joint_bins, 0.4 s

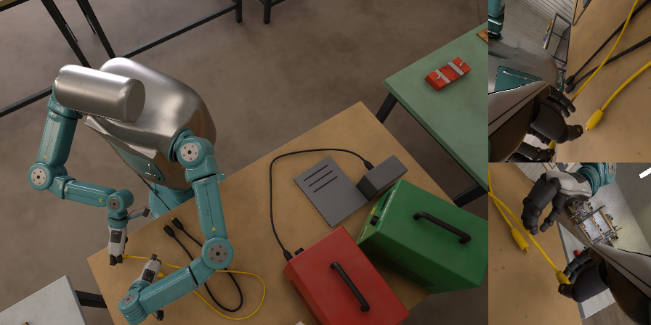R joints 70 0 -93 105 9 -93 74, 440 106 64, 30 -6 -95, 88 40 25, 12, tips 15 33 124, 22 61 125, 4 60 125. L joints 72 45 -69 81 113 -105 -138, 434 232 69, 1 -35 -94, 98 17 -5, 28, tips 15 -26 124, 21 -69 126, 4 -69 125. Torso joints 267. Base. Camera 417 608 1334, -36 -21 -91, -48 88 -1

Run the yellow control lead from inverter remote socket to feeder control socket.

128 128 128 128 128 128 128 0 128 128 128 128 128 128 128 128 128 124 129 128 126 125 130 124 75 128 128 128 128 128 128 128 128 128 128 128 128 128
